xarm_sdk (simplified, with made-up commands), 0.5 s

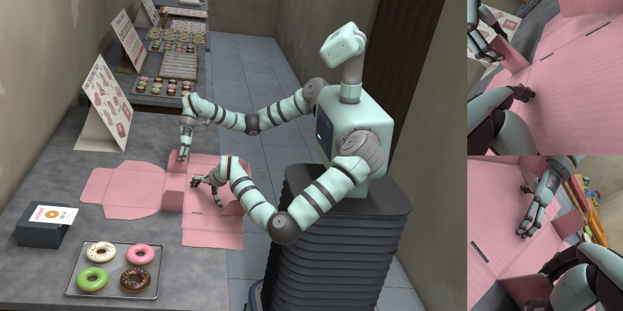R 567 -152 868, 21 0 -98, 5 100 1, 29, tips 13 18 104, 17 60 106, 4 60 105. L 472 3 797, 1 0 -100, -60 80 -1, 81, tips 13 31 88, 18 -110 90, 3 -113 89. Base. Camera 613 1311 1676, -14 -87 -47, -99 9 13
right.set_servo_cartesian([567.1, -152.2, 868.2, 179.5, 12.0, 177.2])
right.set_gripper_position(310)
right.move_thumb(12.8, 18.2, 104.2)
right.move_index(17.3, 60.3, 105.5)
right.move_middle(3.7, 60.1, 105.0)
left.set_servo_cartesian([471.8, 3.3, 797.3, -179.6, 0.6, -142.8])
left.set_gripper_position(850)
left.move_thumb(12.7, 31.3, 88.5)
left.move_index(17.7, -109.7, 90.3)
left.move_middle(3.4, -112.8, 89.5)
base.move(0.0, 0.0, 0.0)

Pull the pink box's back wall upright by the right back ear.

right.set_servo_cartesian([568.6, -152.4, 867.5, 179.5, 11.9, 177.2])
right.set_gripper_position(158)
right.move_thumb(12.9, 24.8, 104.2)
right.move_index(17.2, 50.3, 105.6)
right.move_middle(3.7, 51.9, 105.1)
left.set_servo_cartesian([471.3, 4.7, 785.6, -183.0, 0.2, -142.7])
left.move_thumb(12.5, 30.8, 88.9)
left.move_index(17.8, -108.5, 91.2)
left.move_middle(3.4, -97.2, 98.5)
base.move(-0.1, 0.0, 0.0)
